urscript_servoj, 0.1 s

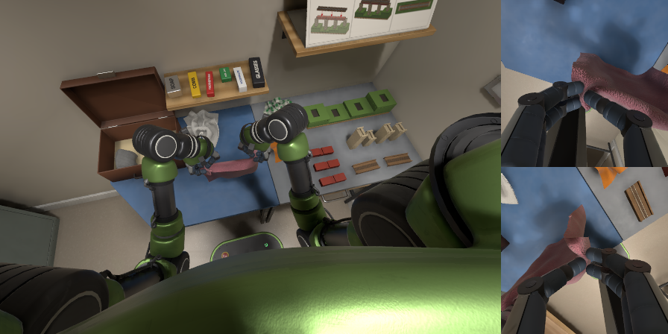R joints -13 -3 142 27 -104 149, 394 -102 263, 5 0 -100, -54 -84 -3, 0, tips 0 -7 141, 12 10 145, -12 8 144. L joints -18 0 138 33 -108 141, 394 62 258, 5 1 -100, 26 -97 1, 0, tips 0 8 141, 12 -9 144, -12 -10 144. Torso joints 686. Base. Camera 91 -14 869, 40 -10 -91, -24 -97 0
servoj([-0.2213, -0.0592, 2.4810, 0.4766, -1.8073, 2.6039]) # right
rq_move(255) # right
set_thumb([0.000, -0.007, 0.141]) # right
set_index([0.012, 0.010, 0.145]) # right
set_middle([-0.012, 0.008, 0.144]) # right
servoj([-0.3134, 0.0037, 2.4007, 0.5839, -1.8806, 2.4578]) # left
rq_move(255) # left
set_thumb([0.000, 0.008, 0.141]) # left
set_index([0.012, -0.009, 0.144]) # left
set_middle([-0.012, -0.010, 0.144]) # left
set_torso([0.686])
set_base([0.000, 0.000, 0.0000])

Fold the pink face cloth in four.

servoj([-0.2211, -0.0475, 2.4865, 0.4793, -1.8242, 2.6130]) # right
set_thumb([0.000, 0.011, 0.132]) # right
set_index([0.012, -0.007, 0.136]) # right
set_middle([-0.012, -0.006, 0.137]) # right
servoj([-0.3134, 0.0142, 2.4067, 0.5865, -1.8957, 2.4678]) # left
set_thumb([0.000, -0.010, 0.131]) # left
set_index([0.012, 0.006, 0.137]) # left
set_middle([-0.012, 0.005, 0.138]) # left
set_base([0.000, 0.000, 0.0002])
